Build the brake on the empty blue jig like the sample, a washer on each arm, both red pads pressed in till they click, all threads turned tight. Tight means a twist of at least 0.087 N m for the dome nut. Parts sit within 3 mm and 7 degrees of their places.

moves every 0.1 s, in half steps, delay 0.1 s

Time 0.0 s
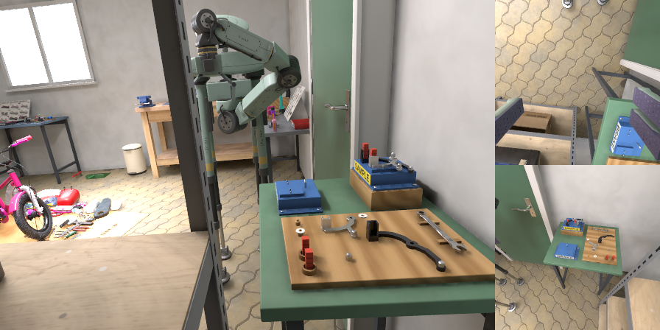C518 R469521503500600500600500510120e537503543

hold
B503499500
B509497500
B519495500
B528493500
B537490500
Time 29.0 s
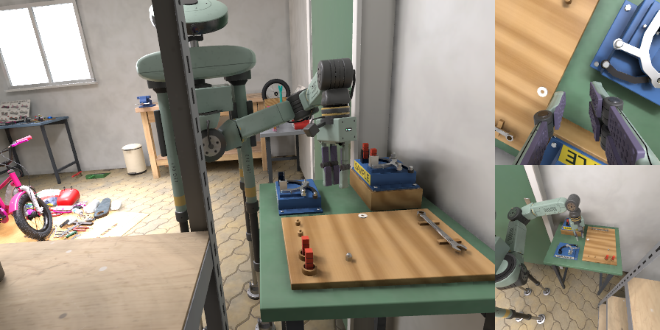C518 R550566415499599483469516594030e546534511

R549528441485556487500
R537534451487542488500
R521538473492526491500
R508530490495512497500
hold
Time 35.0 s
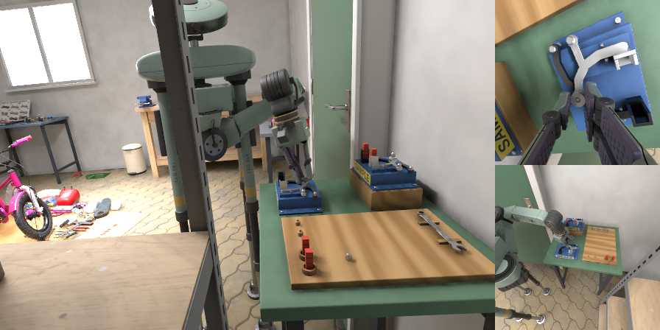C518 R531569438524597491411525537016e535526531

hold
hold
R500500500500500500508
hold
hold
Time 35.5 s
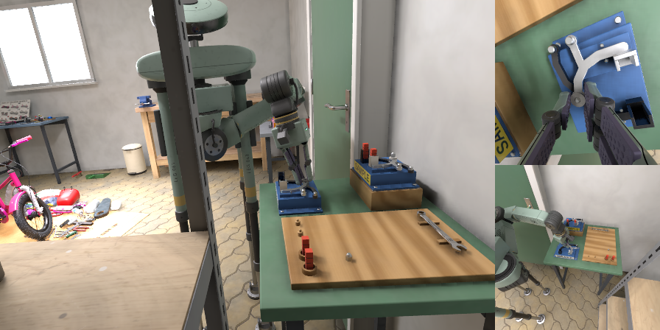C518 R531569438524597490411525537020e535526531

hold
R499490496
R498470492
R495462468500496502500
R488468433501492506500
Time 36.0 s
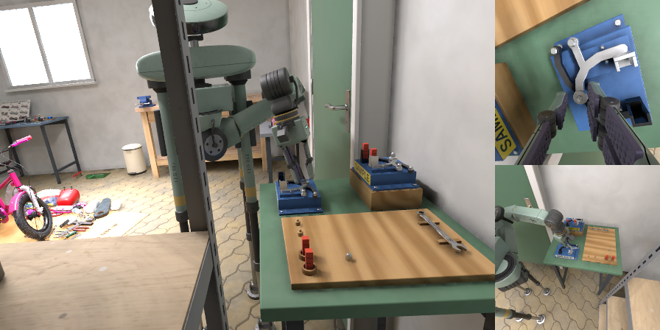C518 R531566437523597490410525536025e536523527

R482480408500488510500
R482488397501486512500
R481492392501484512500e531498375
R481494392501484512500e526510374
R481496394503484512500e512502383
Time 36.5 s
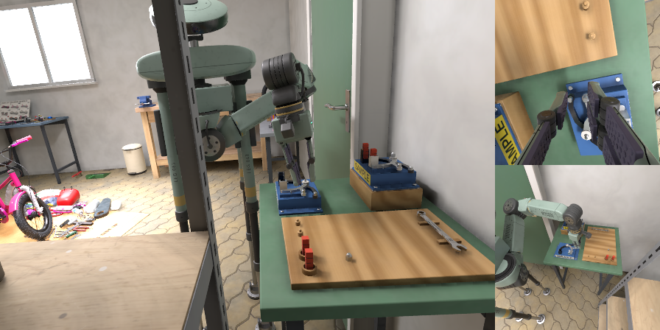C518 R526561411515599494405516525025e543518497

R482494395502484510500
R481496392502484510500
R481496394501484512500
R482500397500484510500
R482506397502486508500
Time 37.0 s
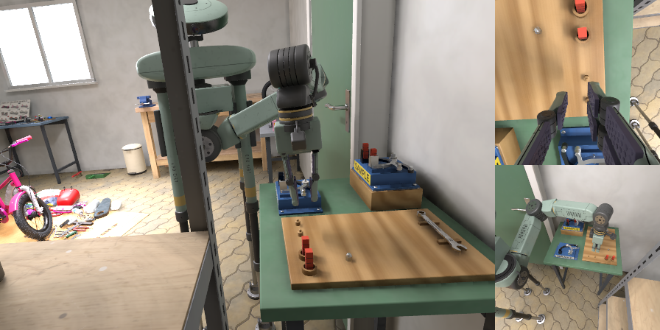C518 R522560383504600499401504511025e540516467

R485518419501490506500
R492532453499492504500
R498532482498496502500
R501518496
hold
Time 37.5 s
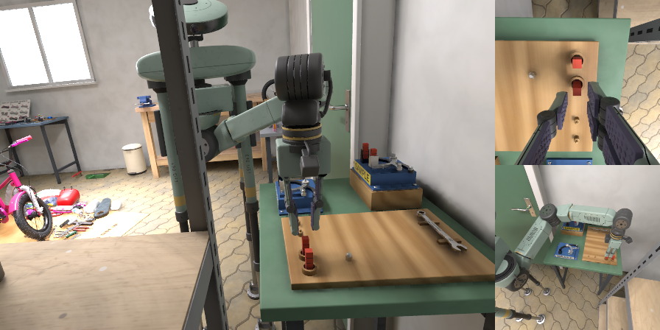C518 R519565368500600501400500503025e538519455

hold
hold
hold
R500516500
R500530500
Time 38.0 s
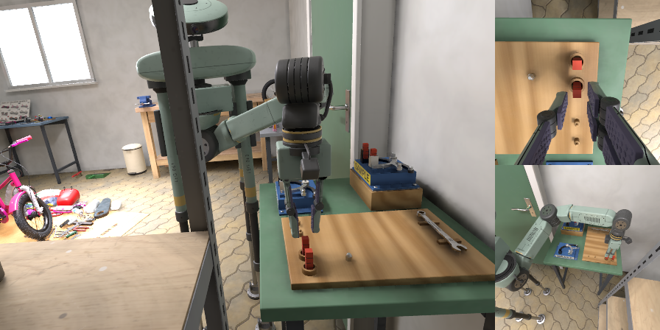C518 R519566368500600500400500504025e538520455

R502532502
R502526502
R500514500
hold
hold
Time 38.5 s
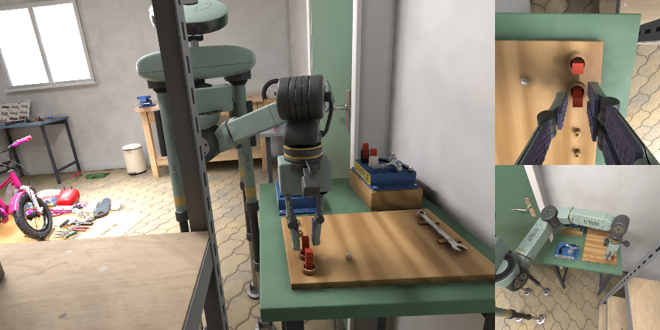C518 R519572368500600500400500504025e539522456

hold
R500500500500500500475
hold
hold
hold
hold
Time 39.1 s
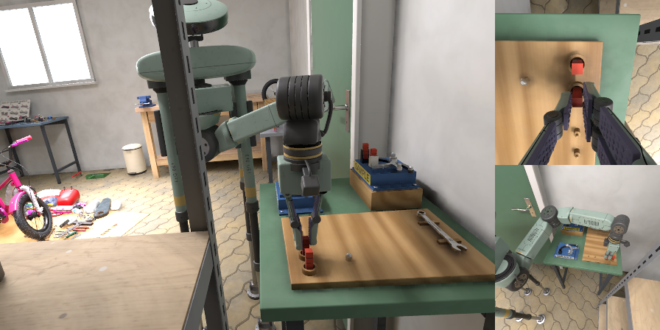C518 R519572368500600500400500504012e539522456

hold
hold
hold
R500498500
R500484500
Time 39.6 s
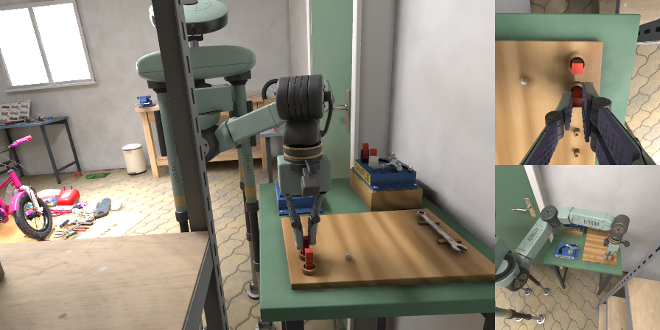C518 R519572368500600500400500504011e539522456

R501468504
R500458527
R499456553
R498462578
R498472597
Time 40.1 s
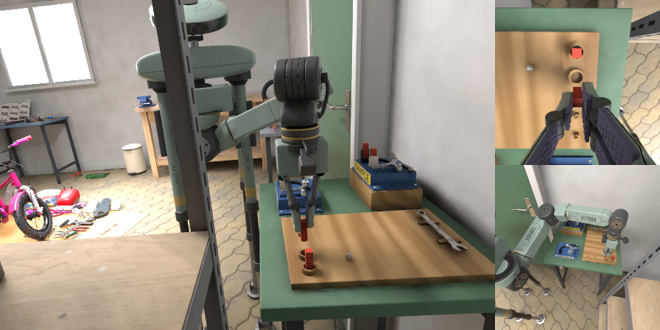C518 R519563376500600499400500504011e540517465

R498480605
R496480607
R496480607
R497482609
R498482607
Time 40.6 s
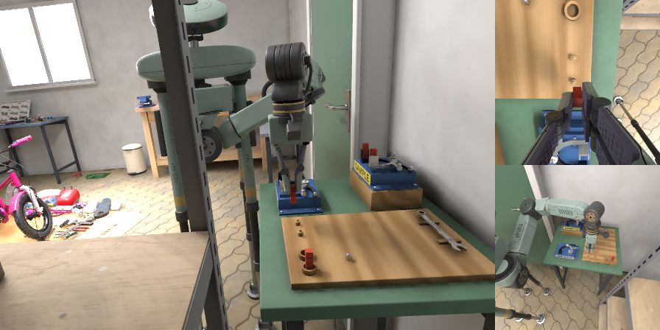C518 R518557404500600499400500504011e542515492

R498482605
R496482605
R496484607
R498488607
R498494597e471516594
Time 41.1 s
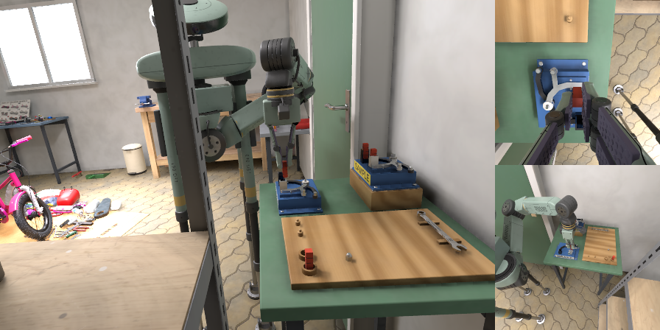C518 R517552432500600499400500504011e539519518

R497510572e464500579
R497522542e474498551
R499518516
hold
hold
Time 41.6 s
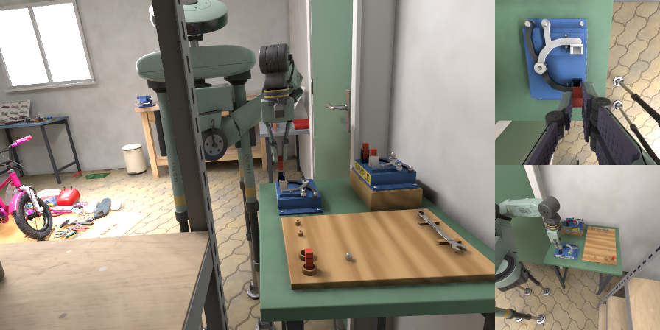C518 R517555445500600500400500504011e534520530

R500500500
R500502500
R500504500
R500508500
R500510500
R500510500
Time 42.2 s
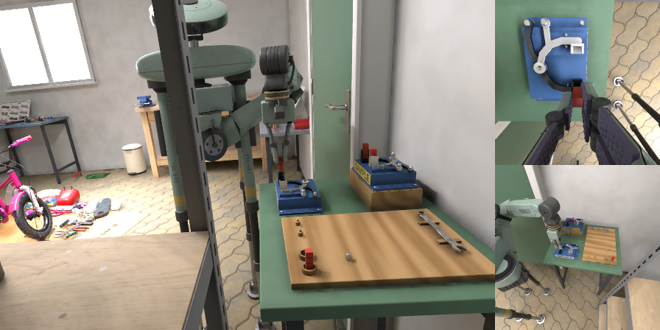C518 R517556445500600500400500504011e534521530

R500510500
R500512500
R500512500
R500510500
R500510500
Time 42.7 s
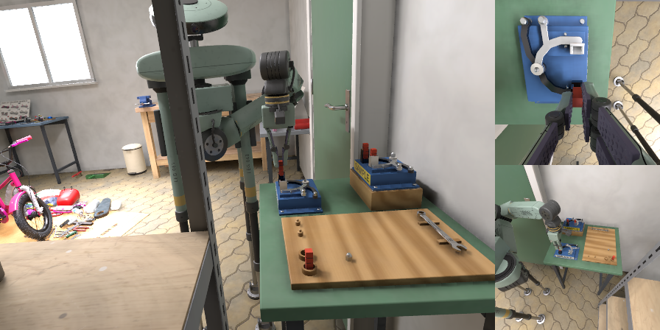C518 R517559445500600500400500504011e534522531

R500512500
R500512500
R500510500
R500510500
R500510500
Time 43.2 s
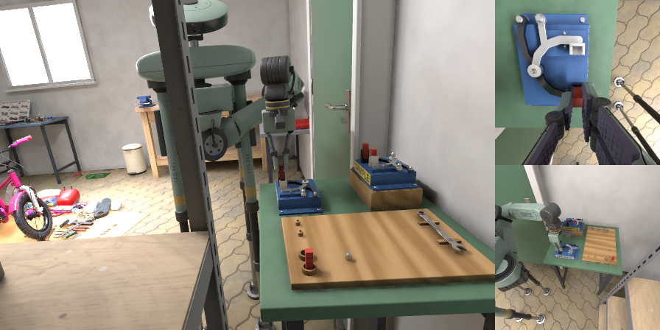C518 R517562445500600500400500504011e534524531

R500510500
R500510500
R500514500
R500520500
R500522500
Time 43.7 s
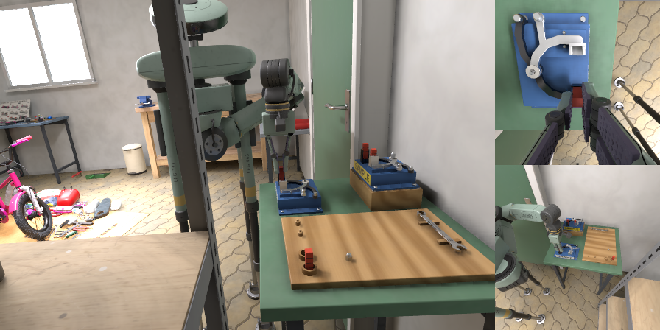C518 R517563445500600500400500503011e535524531

R500526500
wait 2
R498522500
R498518500
R498512500
R498508500
R498504500
R498502500
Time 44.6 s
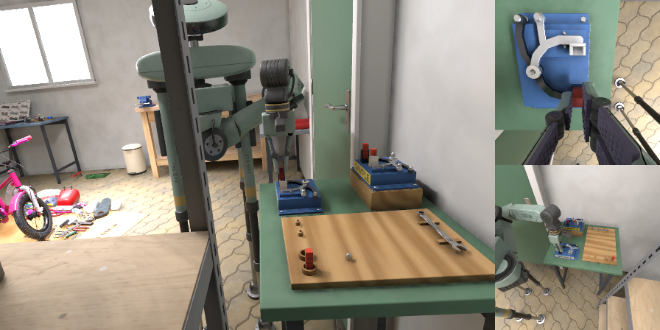C518 R517563445500600500400500503011e535524531

hold
hold
R500502502500502500514
hold
R500502500
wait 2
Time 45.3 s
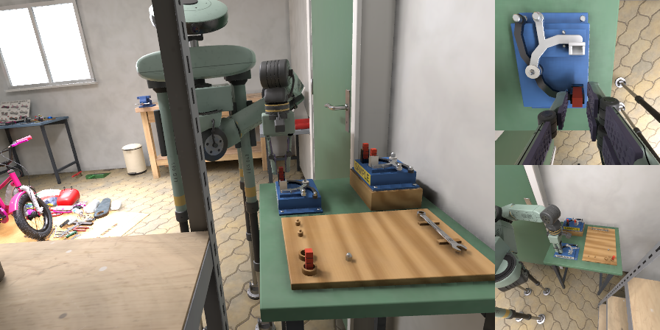C518 R517564445500600500400500504025e535525531

hold
R500496500
R500478498
R499464488500496500500
R501464455500484500500
R502476424500472502500e522464422
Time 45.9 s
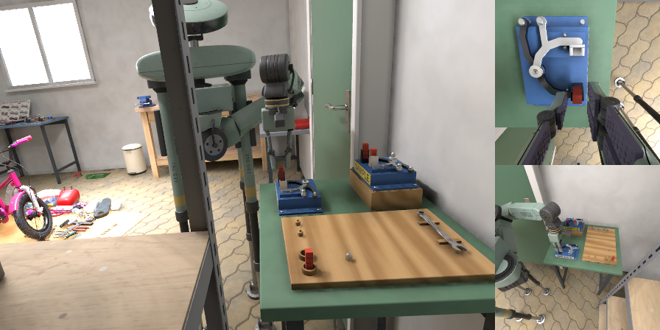C518 R516558443500600500400500502025e535519527

R502490405500462500500e532480401
R503500399500454500500e534496392
R503504397500448500500e525492397
R503506397500442500500e519496398
R503506399498440498500e510496402
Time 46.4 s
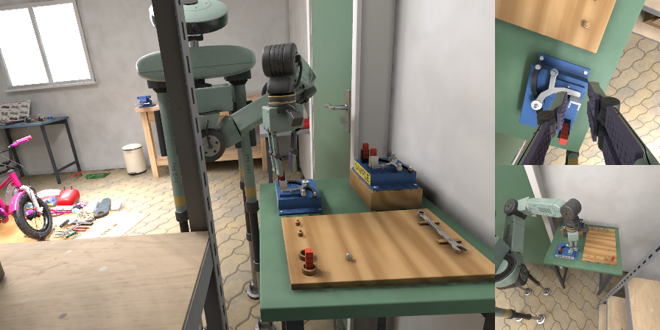C518 R517556418499600501407500463025e542516499

R502506395498436498500e507506398
R503504397498436498500e498498402
R502506395498434500500
R503506397498436500500
R503504397498440498500e482502406
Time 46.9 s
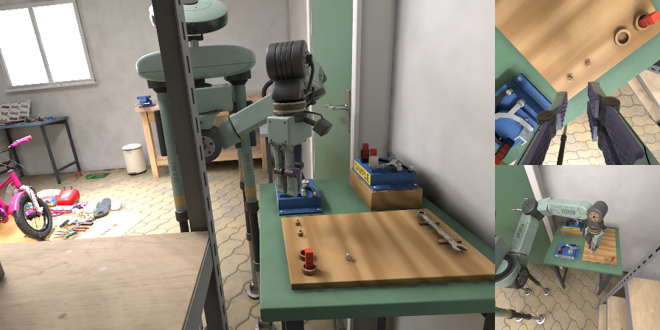C518 R518558390499600500444500417025e540513473

R503504397500444498500e481516402
R503508397500446498500e474512405
R504516403498454498500
R502524414498462498500
R502534442498476500500
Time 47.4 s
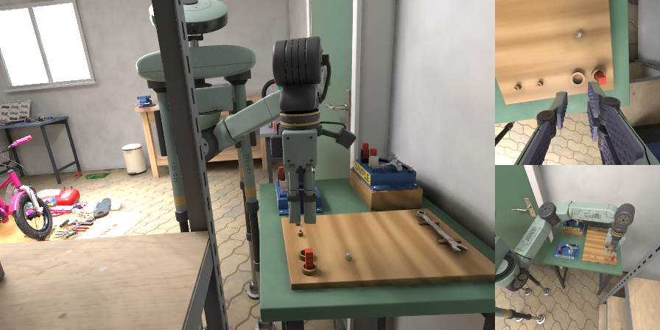C518 R519560364500600500487500401025e533516449

R502536473498488500500
R503524493498494498500
R500508500
hold
hold
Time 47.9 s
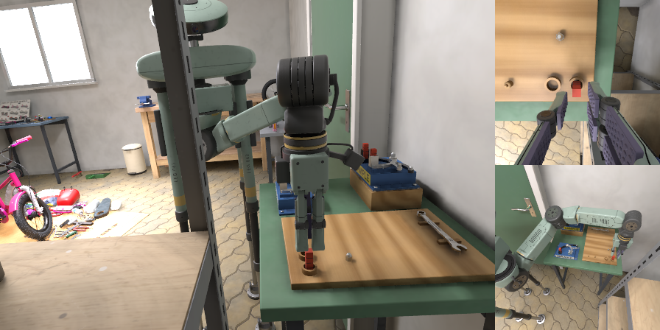C518 R519565358500600500496500400025e533518447

hold
R500504500
R500516500
R502530500
R502532500
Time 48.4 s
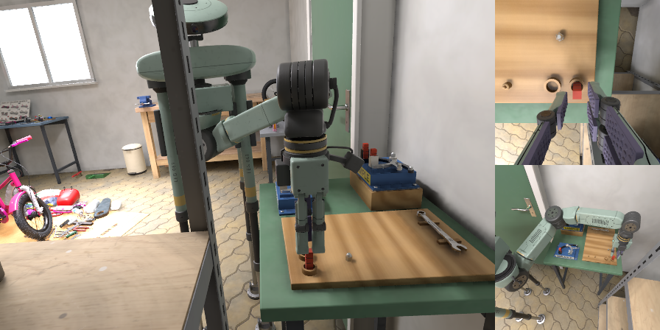C518 R519569358500600499496500400025e534520447

R500524500
R500512500
hold
hold
hold
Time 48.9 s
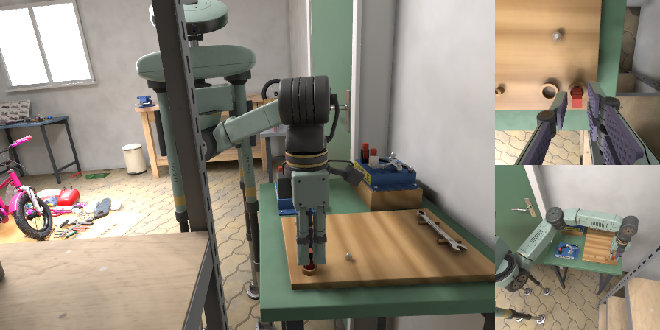C518 R519572358500600499496499400025e534521447

R500498500500500500475
hold
R498500500
hold
hold
hold
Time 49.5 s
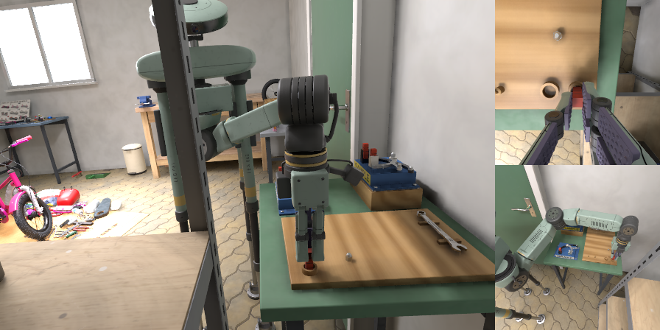C518 R519572358500600499496499400012e534521447

hold
hold
hold
hold
R502492500
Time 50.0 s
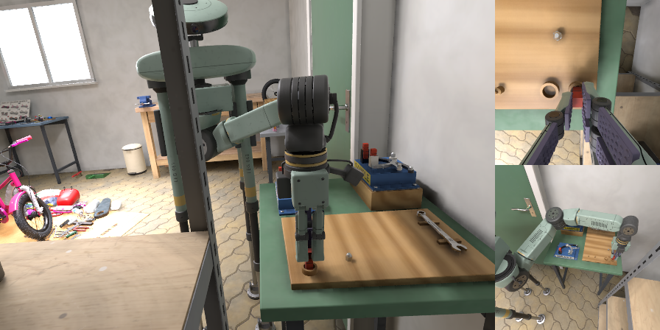C518 R519572358500600499496499400011e534521447

R502478500
R499462513
R499454535
R499458562
R498468584
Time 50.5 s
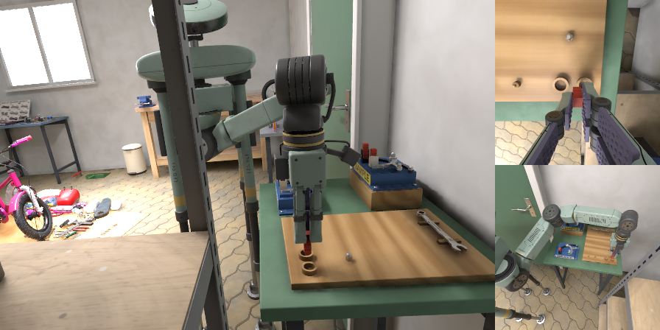C518 R519563365501600499496499400011e535516454

R496476595
R497480599
R497482601e524508585
R498482605e528526582
R497482603e520520584
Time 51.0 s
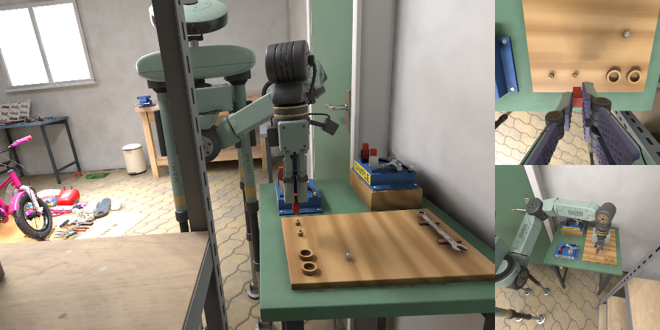C518 R518557392501600498496498400011e542515477

R497482603e509506588
R495482603e503504589
R497482601e492494596
R497486603e484494599
R497490599
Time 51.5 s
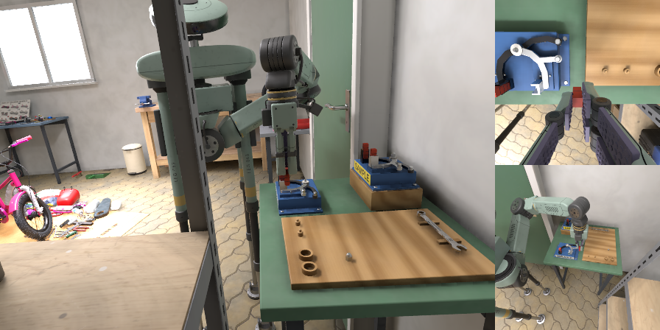C518 R517553419501600499496499400011e541515503

R497502580
R499518551
R499522525
R500514508
hold
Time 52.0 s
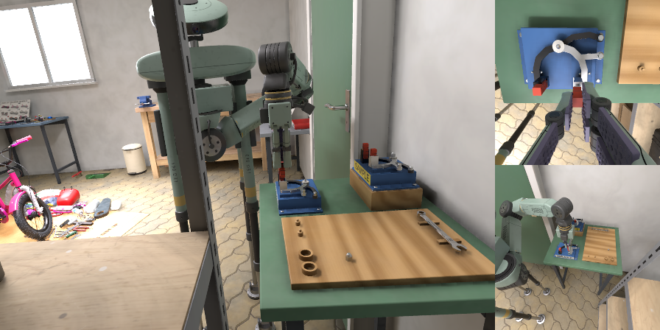C518 R516555431500600500496500400011e540519515

hold
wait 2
R502504500
R502510502
R500512502
R500510500
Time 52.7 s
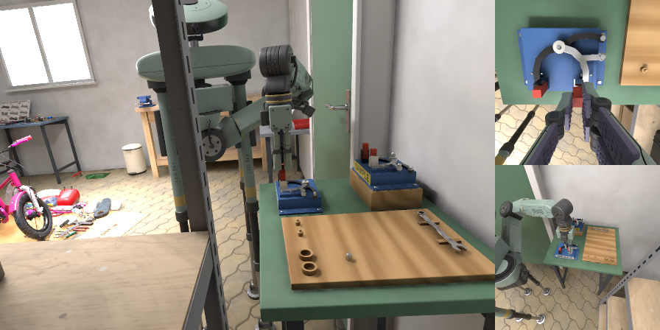C518 R516557431500600500496500400011e540520515

R500510500
R500510500500502500500
R500510500
R500512500
R500512500
